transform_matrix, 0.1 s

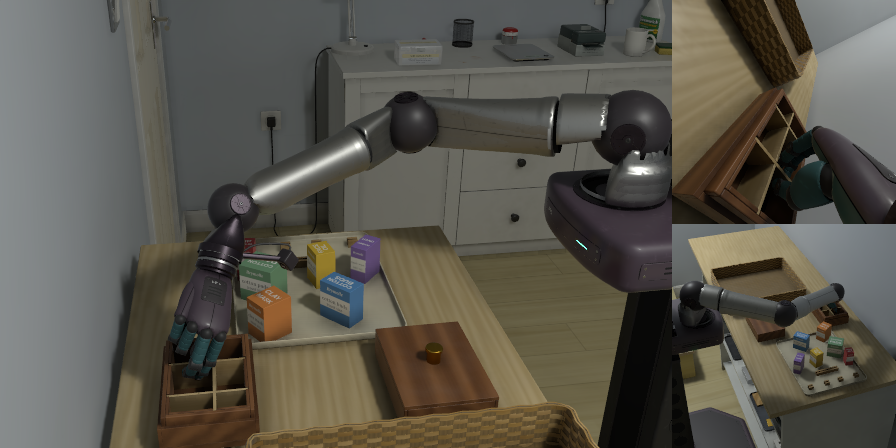R 737 101 49, 42 4 -91, 0 100 4, 2, tips 15 38 124, 24 55 125, 7 55 126, -10 43 56, -22 42 51. Base. Camera 681 1018 725, -15 -88 -45, -99 16 0
matrix: -0.909 0.000 0.416 0.737 0.017 0.999 0.036 0.101 -0.416 0.040 -0.909 0.049; gripper: 0.002; thumb: 0.015 0.038 0.124; index: 0.024 0.055 0.125; middle: 0.007 0.055 0.126; ring: -0.010 0.043 0.056; little: -0.022 0.042 0.051
base: 0.000 0.000 0.000

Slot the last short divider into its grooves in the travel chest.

matrix: -0.909 0.000 0.416 0.737 0.017 0.999 0.036 0.101 -0.416 0.040 -0.909 0.047; gripper: 0.011; thumb: 0.015 0.033 0.124; index: 0.024 0.060 0.125; middle: 0.007 0.060 0.126; ring: -0.011 0.043 0.055; little: -0.021 0.041 0.052
